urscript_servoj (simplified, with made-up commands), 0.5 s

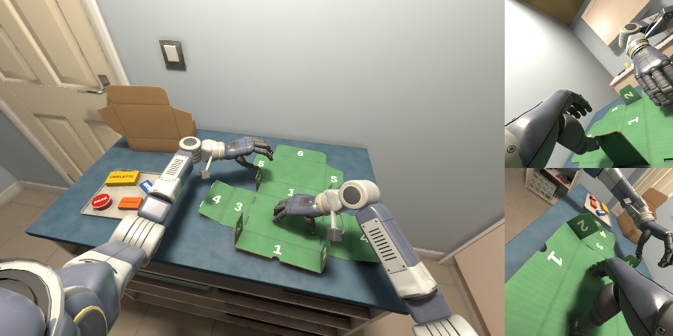R joints 30 38 -58 87 61 -78 -46, 472 -33 875, 2 4 -100, 20 98 4, 96, tips 15 -13 122, 21 106 124, 4 99 126, -13 107 121, -28 104 103. L joints 24 51 -33 42 109 -74 -94, 639 95 962, 26 -67 -69, -18 67 -72, 50, tips 15 -14 125, 21 -79 126, 4 -79 125, -12 -80 122, -27 -82 109. Torso joints 601. Base. Head 12 45. Camera 111 17 1465, 69 15 -71, 21 -98 0
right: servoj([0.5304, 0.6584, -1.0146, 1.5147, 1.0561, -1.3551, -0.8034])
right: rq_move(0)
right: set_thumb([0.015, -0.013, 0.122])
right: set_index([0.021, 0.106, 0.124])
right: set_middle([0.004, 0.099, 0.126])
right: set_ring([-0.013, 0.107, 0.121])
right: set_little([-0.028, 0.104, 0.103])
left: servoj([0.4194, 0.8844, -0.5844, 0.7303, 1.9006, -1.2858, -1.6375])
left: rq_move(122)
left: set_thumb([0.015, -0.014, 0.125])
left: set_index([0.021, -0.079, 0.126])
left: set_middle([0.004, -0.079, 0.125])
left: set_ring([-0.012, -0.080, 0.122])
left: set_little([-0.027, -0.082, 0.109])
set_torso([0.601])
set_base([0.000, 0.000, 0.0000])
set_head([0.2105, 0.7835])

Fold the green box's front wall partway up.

right: servoj([0.5222, 0.6510, -1.0264, 1.4892, 1.0370, -1.3509, -0.7964])
right: set_thumb([0.019, -0.008, 0.123])
right: set_middle([0.003, 0.110, 0.126])
right: set_little([-0.029, 0.105, 0.102])
left: servoj([0.4153, 0.8908, -0.5827, 0.7177, 1.9033, -1.2877, -1.6412])
left: set_thumb([0.014, -0.014, 0.125])
left: set_middle([0.004, -0.080, 0.126])
set_torso([0.600])
set_base([0.000, 0.000, 0.0001])
